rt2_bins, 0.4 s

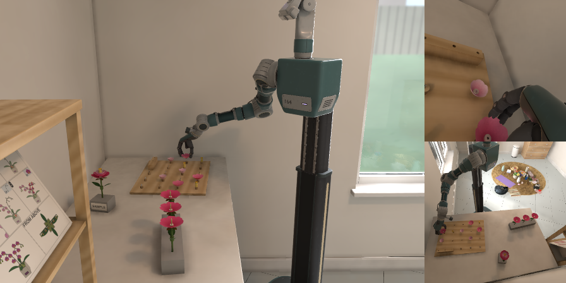R 84 -692 65, 1 0 -100, 16 -99 0, 47, tips 15 16 124, 24 78 125, 7 78 125, -10 41 58, -21 41 53. Base. Camera 1376 856 727, -67 -69 -28, -72 69 0

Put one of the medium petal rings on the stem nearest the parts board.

0 168 169 149 128 127 145 169 128 128 128 128 128 128 128 128 128 127 129 127 128 129 127 128 128 128
